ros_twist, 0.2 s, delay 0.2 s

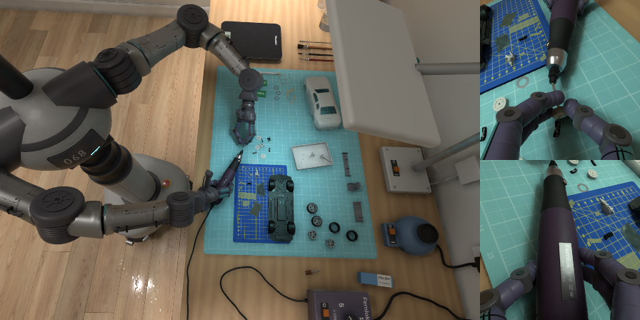R 367 212 22, -1 75 -66, 89 32 34, 25, tips 0 -19 95, 8 18 96, -8 17 97. L 308 341 25, 51 -64 -58, -86 -38 -33, 3, tips 0 8 96, 8 -2 95, -8 -9 98. Camera 519 90 699, -24 28 -93, 69 72 4

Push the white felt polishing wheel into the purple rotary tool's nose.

right_twist: {linear: {x: 0.000, y: 0.000, z: 0.000}, angular: {x: 0.00, y: 0.00, z: 0.00}}
right_gripper: {position: 0.011}
right_thumb: {thumb_x: 0.000, thumb_y: 0.000, thumb_z: 0.000}
right_index: {index_x: 0.000, index_y: 0.000, index_z: 0.000}
right_middle: {middle_x: 0.000, middle_y: 0.000, middle_z: 0.000}
left_twist: {linear: {x: 0.017, y: 0.004, z: -0.001}, angular: {x: 0.00, y: 0.00, z: -0.60}}
left_gripper: {position: 0.000}
left_thumb: {thumb_x: 0.000, thumb_y: 0.000, thumb_z: 0.000}
left_index: {index_x: 0.000, index_y: 0.000, index_z: 0.000}
left_middle: {middle_x: 0.000, middle_y: 0.000, middle_z: 0.000}
